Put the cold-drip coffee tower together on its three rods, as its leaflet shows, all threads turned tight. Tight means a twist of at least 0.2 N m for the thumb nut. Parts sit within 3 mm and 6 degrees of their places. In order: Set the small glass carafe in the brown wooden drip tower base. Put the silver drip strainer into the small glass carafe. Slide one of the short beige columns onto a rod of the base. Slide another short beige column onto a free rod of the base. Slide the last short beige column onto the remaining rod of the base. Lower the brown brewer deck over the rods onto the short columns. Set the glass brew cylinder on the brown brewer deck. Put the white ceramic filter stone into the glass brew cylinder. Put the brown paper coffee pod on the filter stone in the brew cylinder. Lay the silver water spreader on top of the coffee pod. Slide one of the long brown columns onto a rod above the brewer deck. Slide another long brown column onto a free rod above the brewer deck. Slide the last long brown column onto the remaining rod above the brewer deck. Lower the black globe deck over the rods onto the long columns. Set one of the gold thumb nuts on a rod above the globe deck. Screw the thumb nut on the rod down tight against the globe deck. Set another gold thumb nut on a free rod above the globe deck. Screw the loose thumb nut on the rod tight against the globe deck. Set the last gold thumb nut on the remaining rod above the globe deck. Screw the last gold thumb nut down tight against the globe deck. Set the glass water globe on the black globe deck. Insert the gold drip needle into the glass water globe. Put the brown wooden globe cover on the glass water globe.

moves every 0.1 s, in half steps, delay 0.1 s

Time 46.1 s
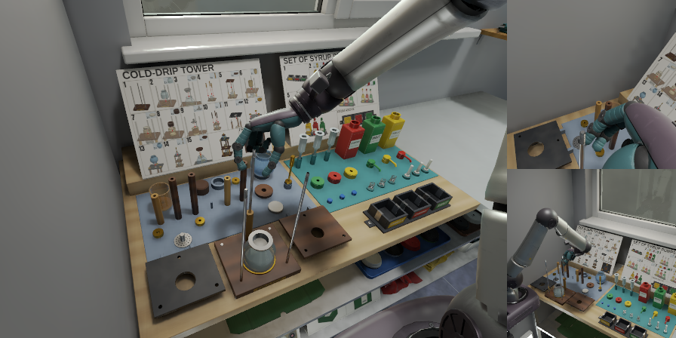C539 R508582353479584450406498535036t515522624i524572625m507573625r490540566l478539559e567484311

R499376502
R496392509500500500500
R484454528506502496500
R475526548512502494500
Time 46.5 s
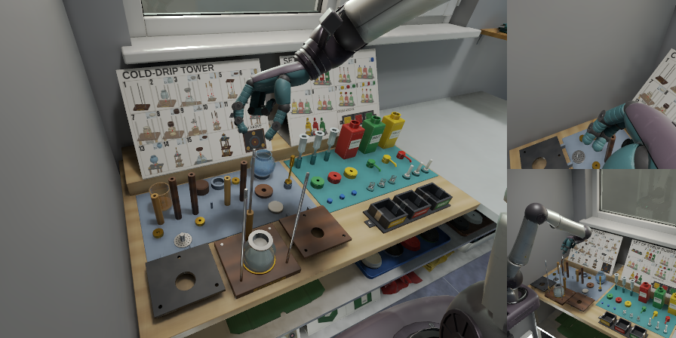C539 R508562354480584450406498535036t515522624i524572625m507573625r490540566l478539559e565477300

R469580559519504494500
R469600559522506491500
R469604554527506491500
R471606550527506491500
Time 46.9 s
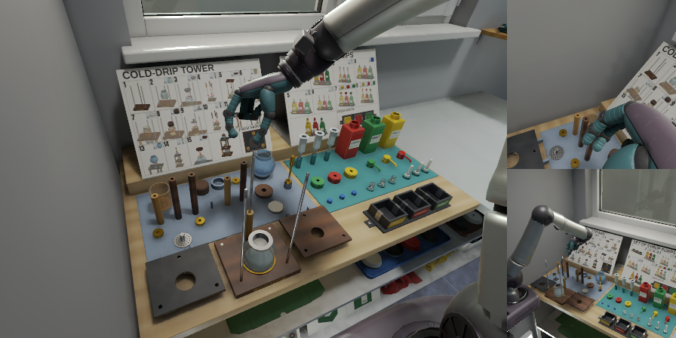C539 R502575364483590460407499537036t515522624i524572625m507573625r490540566l478539559e563481307

R471606550527506491500
R473606551527508491500
R473602547527508491500
R476594544524506492500
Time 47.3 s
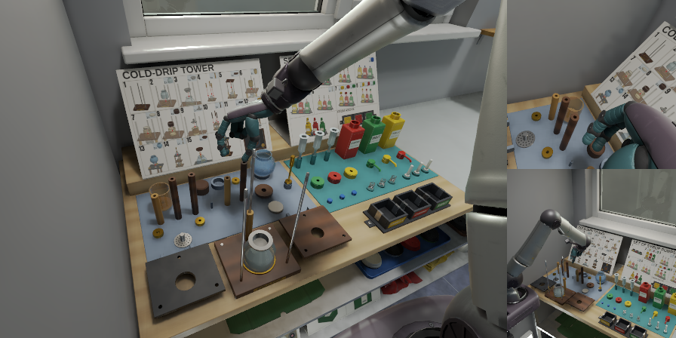C539 R497594374487596475409498540036t515522624i524572625m507573625r490540566l478539559e560488317

R480580537519504494500
R483566532
R489548523505502498500
R492534516
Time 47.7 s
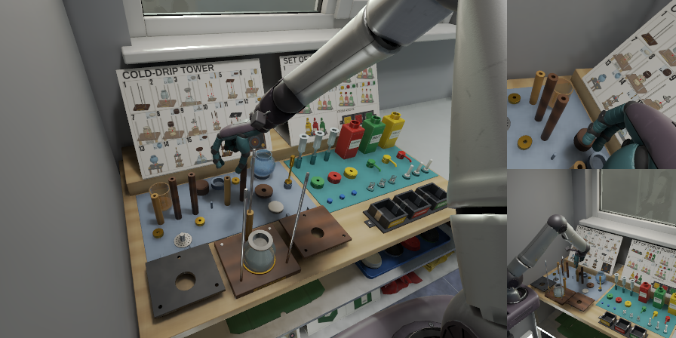C539 R493608382490598484409497542036t515522624i524572625m507573625r490540566l478539559e558497326

R497518507
hold
R501500498502500501500
hold
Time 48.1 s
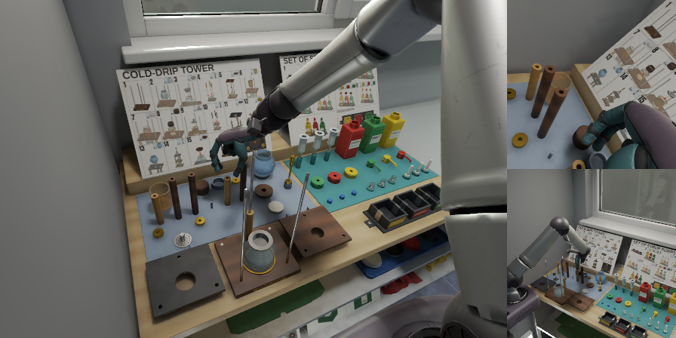C539 R493612383490598485410498543036t515522624i524572625m507573625r490540566l478539559e557500329

hold
R501510498t500506500i500496500m500495500
R501524498e494516513
R503536499i500496500m500495500
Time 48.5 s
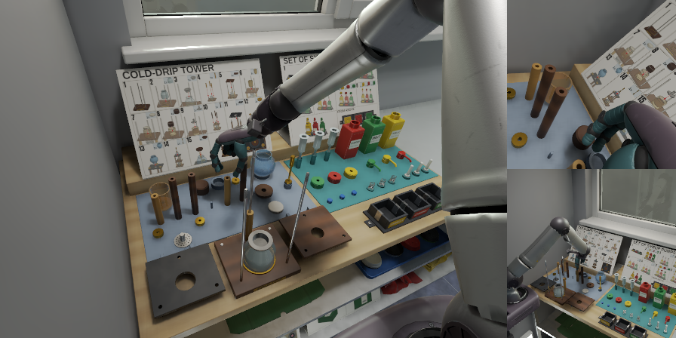C539 R493613383490598486410497543031t515524625i524570625m507570625r490540566l478539559e558501329

R503538499t500505500i500496500m500495500
R503532499t500504500i500496500m500495500
R500522500t500504500i500495500m500495500
R501512498t500504500i500495500m500495500
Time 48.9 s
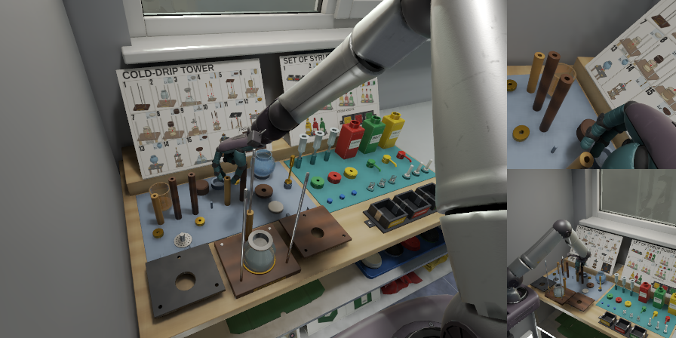C539 R493619383490598485410497543019t515530625i524565625m507564625r490540566l478539559e558505332

Rt500504500i500495500m500495500
Rt500505500i500495500m500495500
R501500498t500501500i500499500m500499500
Rt500507498i499498499m500497499r500500499
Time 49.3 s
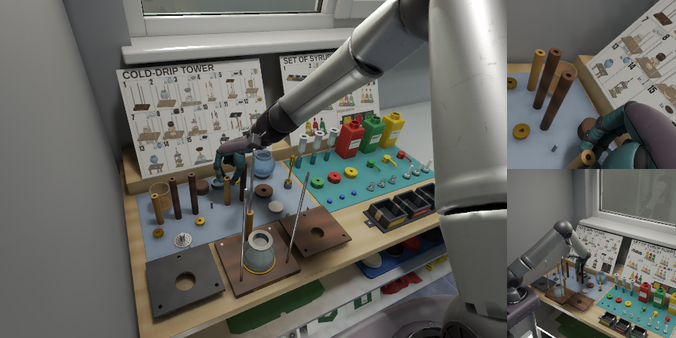C539 R493620383490598486410497543012t515533625i524560626m507559626r490540566l478539559e558506333

Rt501514495i499495498m499495497r500500497l501500497
Rt502518493i499492497m499492496
Rr500500497
Rt501516495i498490497m500492497r500500497l501500498
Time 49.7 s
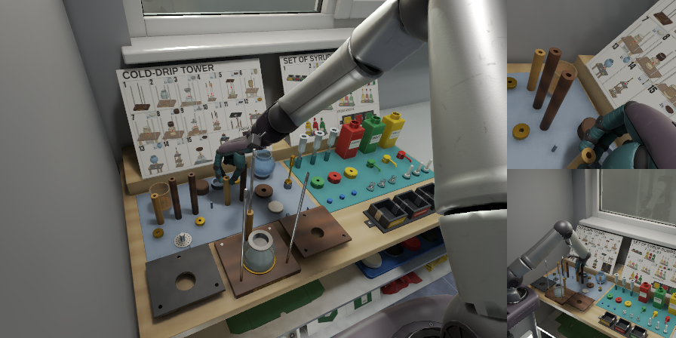C539 R493620383490598486410497543009t515536624i524561625m506558625r490540563l479539557e558506333

Rl501499498
Rt502514495i498490497m500495498
Rm500496498
Rt503513495
Rm500497498
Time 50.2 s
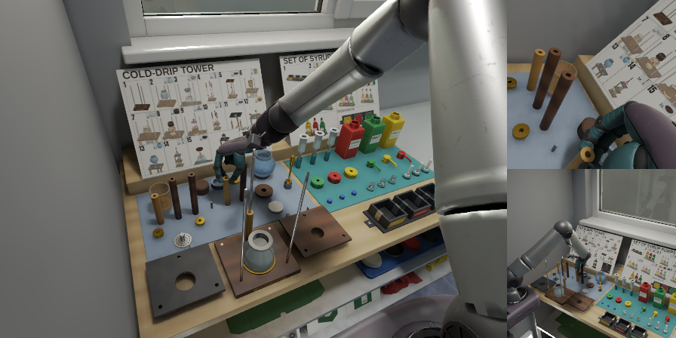C539 R493620384490598486410497543007t515537624i525561626m506556625r490540561l480539555e558506333

hold
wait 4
R501478498
R501454498
R502422496
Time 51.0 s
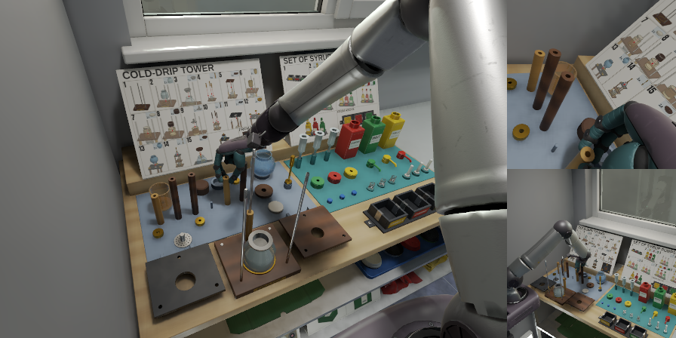C539 R493619383490598485410497543007t515537623i525562626m506556624r490540561l480538555e558505333

R503402490
R505388476
R508384460500498500500l500499500
R514386444500490500500
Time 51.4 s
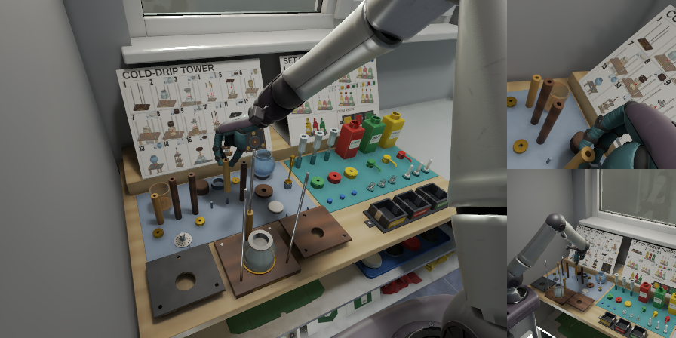C539 R493602381490598486410497543007t515537623i525562626m506556624r490540561l480538555e557495324

R513390435498480499500i498492498
R514396429497472501500
R513398426497470501500
R517400424497470501500i498490497e503454421
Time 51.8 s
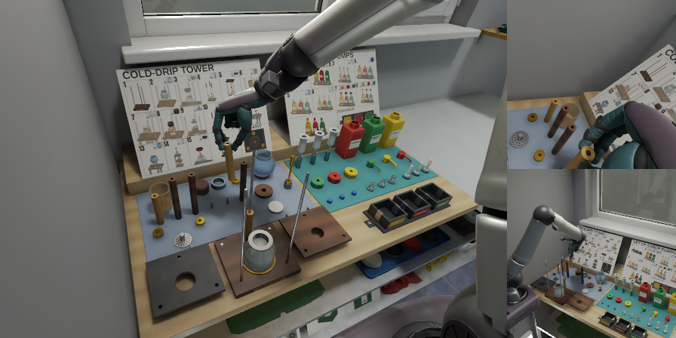C539 R495585371491598485406497534006t515538623i525563626m506556624r490540560l479538555e559483310

R516400421497470501500
R517400419496470500500
R518402417496470500500
R519404416497468501500
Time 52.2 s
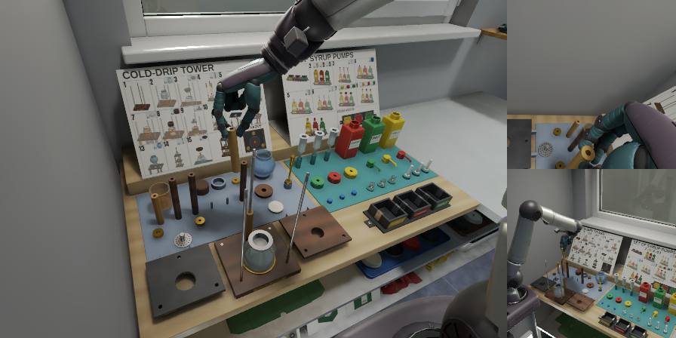C539 R498565356494598482401497514006t515538623i525563626m506556624r490540560l479538555e559474295

R517406415497468501500
R518408413497468501500
R519414409496470500500
R519428407497474501500
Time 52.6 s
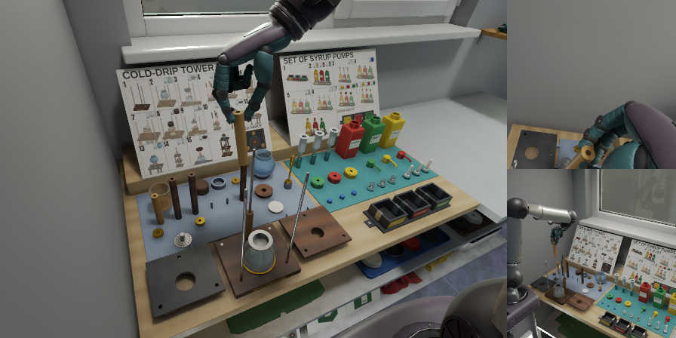C539 R501548341498598480400497495006t515538623i525563626m506556624r490540560l479538555e559469281

R519448409497478501500
R516486426
R512520448
R509536473498498499500
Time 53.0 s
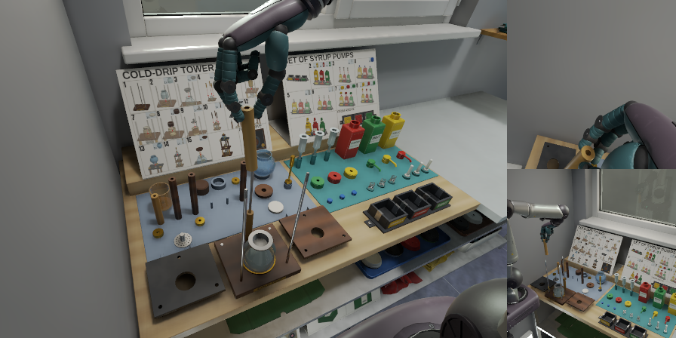C539 R504541326500598480401496484006t515538623i525563626m506556624r490540560l479538555e557467266

R505534489
R503520499
hold
hold
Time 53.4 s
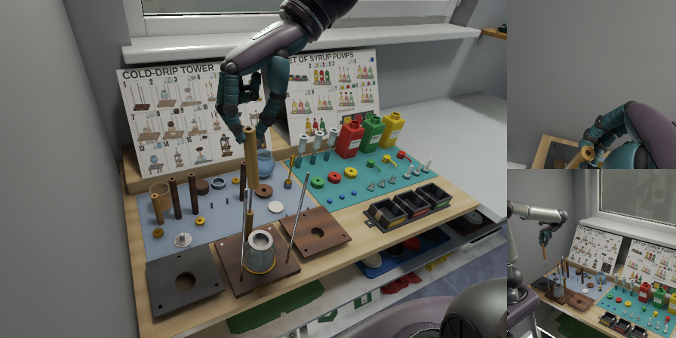C539 R504547324500598479401497483006t515538623i525563626m506556624r490540560l479538555e557467265

hold
R499506497
R499512497
R499512497
R501506498
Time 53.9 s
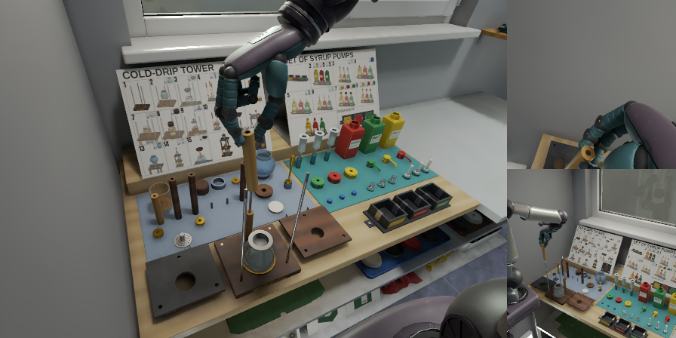C539 R504548324500598479401497483006t515538623i525563626m506556624r490540560l479538555e557467266

R502506496
R502510496
R501514498
R503516499
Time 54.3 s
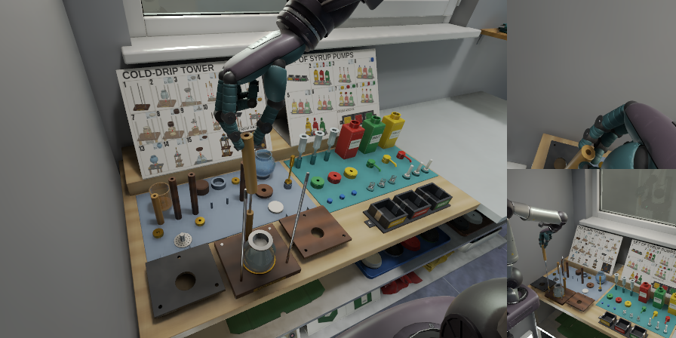C539 R504549324500598479401497483006t515538623i525563626m506555624r490540560l479538555e557467266

hold
hold
hold
hold
